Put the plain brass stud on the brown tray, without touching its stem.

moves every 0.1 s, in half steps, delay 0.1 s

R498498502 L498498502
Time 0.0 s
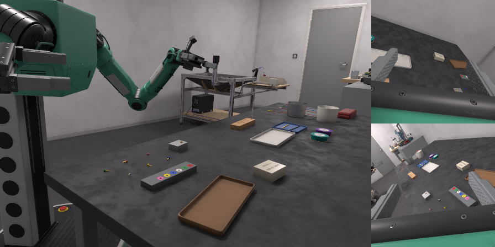C514 R445510373589507544541530414110e342569391 L520508517555507417420474445110e437564610

R508502505498500502500
R521506512494498503500
R542512520489498509500
R560518527487498513500
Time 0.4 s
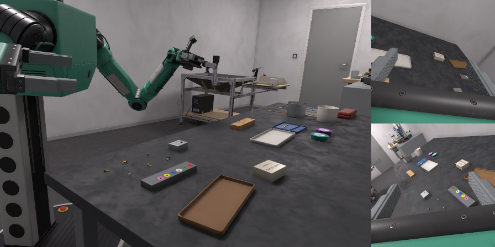C514 R451511375589512545540528413110e343567387 L520508517555507417420475445110e438564610

R575524537483496515500
R589530544478496518500
R594534550476496520500
R592536554476496520490
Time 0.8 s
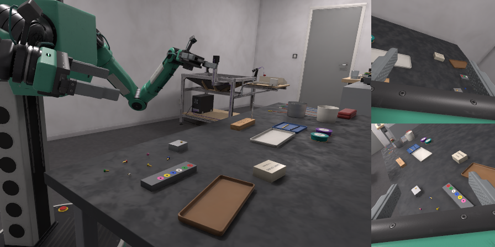C514 R469518383585529545540520411110e350559373 L520508517555508417420475445110e438564610

R587536558476496520500
R585538561476496520481
R583540567476496520500
R576542571476496520490
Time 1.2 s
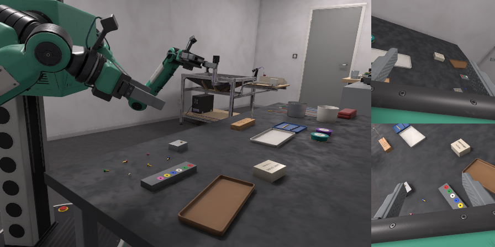C514 R488527396577549541541511409090e365543355 L520508517555508417420475445110e437564610

R561538567479496516500
R541532556483498513500
R530528547487498511500
R526530546489498511490e575482494
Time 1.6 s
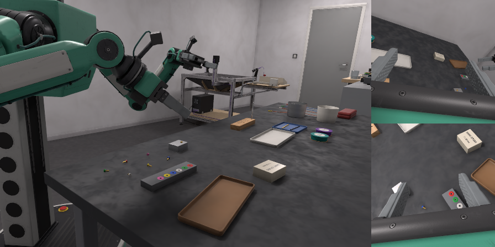C514 R499535408570562535542504409080e382524345 L520508517555508417420475445110e438564610

R529538561489498511500e588542522
R529546581489498509490
R522552596
R508556597498500502490 L498498502
